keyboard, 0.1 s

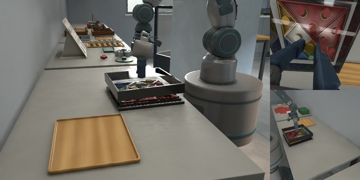R 27 292 1026, -2 100 -1, 7 -1 -100, 31. Base. Camera 394, 0 33 94, 100 0 0

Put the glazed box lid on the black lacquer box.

> f5 x10
